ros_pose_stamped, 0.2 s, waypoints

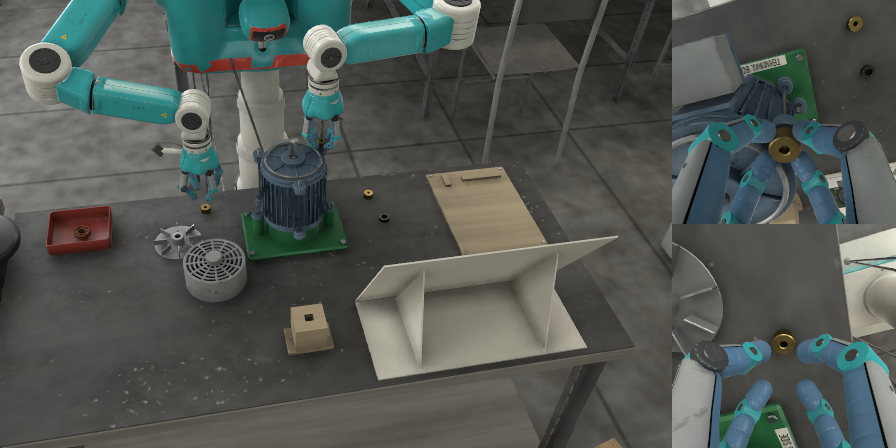R 361 -172 62, 0 0 -100, -49 87 0, 30, tips 0 -22 123, 22 0 123, 0 22 123, -22 0 123. L 424 83 220, 0 -1 -100, -52 85 -1, 21, tips 0 18 124, 17 0 124, 0 -16 123, -17 0 124. Base. Camera 1606 -150 1118, -71 16 -69, 19 98 4
right_pose: {position: {x: 0.3615, y: -0.1725, z: 0.0621}, orientation: {x: 0.255, y: -0.967, z: 0.001, w: 0.002}}
right_gripper: {position: 0.0305}
right_thumb: {thumb_x: 0.0000, thumb_y: -0.0218, thumb_z: 0.1232}
right_index: {index_x: 0.0218, index_y: 0.0000, index_z: 0.1230}
right_middle: {middle_x: 0.0000, middle_y: 0.0220, middle_z: 0.1230}
right_ring: {ring_x: -0.0220, ring_y: 0.0000, ring_z: 0.1230}
left_pose: {position: {x: 0.4236, y: 0.0828, z: 0.2202}, orientation: {x: 0.270, y: -0.963, z: 0.003, w: 0.000}}
left_gripper: {position: 0.0205}
left_thumb: {thumb_x: 0.0000, thumb_y: 0.0178, thumb_z: 0.1236}
left_index: {index_x: 0.0174, index_y: 0.0000, index_z: 0.1237}
left_middle: {middle_x: 0.0000, middle_y: -0.0161, middle_z: 0.1234}
left_ring: {ring_x: -0.0166, ring_y: 0.0000, ring_z: 0.1235}
base: {forward: 0.0000, left: 0.0000, turn_left: 0.000}

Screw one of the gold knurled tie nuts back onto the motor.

right_pose: {position: {x: 0.3613, y: -0.1720, z: 0.0616}, orientation: {x: 0.255, y: -0.967, z: 0.001, w: 0.002}}
right_gripper: {position: 0.0307}
right_index: {index_x: 0.0224, index_y: 0.0000, index_z: 0.1230}
right_ring: {ring_x: -0.0219, ring_y: 0.0000, ring_z: 0.1231}
left_pose: {position: {x: 0.4236, y: 0.0831, z: 0.2227}, orientation: {x: 0.656, y: -0.754, z: 0.002, w: 0.004}}
left_gripper: {position: 0.0302}
left_thumb: {thumb_x: 0.0000, thumb_y: 0.0218, thumb_z: 0.1236}
left_index: {index_x: 0.0214, index_y: 0.0000, index_z: 0.1237}
left_middle: {middle_x: 0.0000, middle_y: -0.0218, middle_z: 0.1233}
left_ring: {ring_x: -0.0221, ring_y: 0.0000, ring_z: 0.1234}
